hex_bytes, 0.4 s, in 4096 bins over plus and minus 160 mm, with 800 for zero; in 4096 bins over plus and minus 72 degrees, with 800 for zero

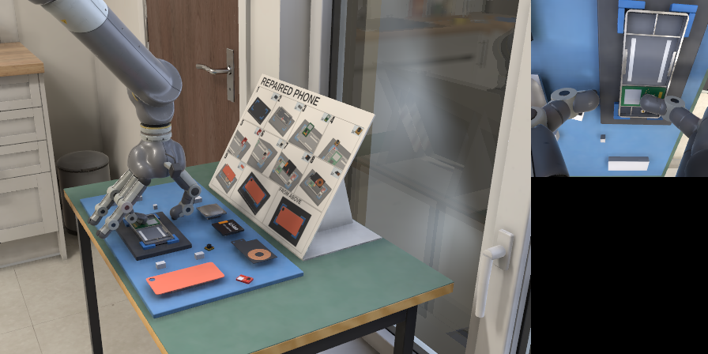R -216 526 1109, -3 100 -1, -88 -3 -48, 48, tips 0 -36 158, 30 122 159, 0 35 158, -30 124 157. Base. Camera 553, 0 36 93, 100 0 0

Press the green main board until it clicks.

7F680681F800800800ADB80080080080080080080080281E800800800800800800
